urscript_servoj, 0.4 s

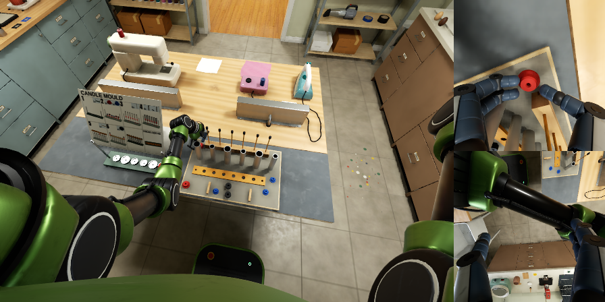R joints 29 80 128 20 115 -14, 234 -343 1587, 0 0 -100, 100 0 0, 126, tips 0 -75 146, 12 74 147, -12 74 147. L joints 9 22 61 30 -56 134, 639 258 884, -5 -5 -100, 89 -46 -2, 28, tips 0 23 129, 12 -22 130, -12 -22 131. Torso joints 779. Base. Head 10 59. Camera 102 12 1769, 51 9 -86, 18 -98 0
servoj([0.5023, 1.3881, 2.2339, 0.3491, 2.0021, -0.2460]) # right
rq_move(0) # right
set_thumb([0.000, -0.075, 0.146]) # right
set_index([0.012, 0.074, 0.147]) # right
set_middle([-0.012, 0.074, 0.147]) # right
servoj([0.1603, 0.3843, 1.0695, 0.5289, -0.9752, 2.3323]) # left
rq_move(198) # left
set_thumb([0.000, 0.023, 0.129]) # left
set_index([0.012, -0.022, 0.130]) # left
set_middle([-0.012, -0.022, 0.131]) # left
set_torso([0.779])
set_base([0.000, 0.000, 0.0000])
set_head([0.1824, 1.0258])

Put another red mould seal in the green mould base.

servoj([0.1632, 0.3983, 1.0137, 0.5528, -0.9415, 2.3018]) # left
rq_move(217) # left
set_thumb([0.000, 0.018, 0.129]) # left
set_index([0.012, -0.017, 0.131]) # left
set_middle([-0.012, -0.016, 0.131]) # left
set_base([0.000, 0.000, -0.0001])
set_head([0.1814, 1.0256])
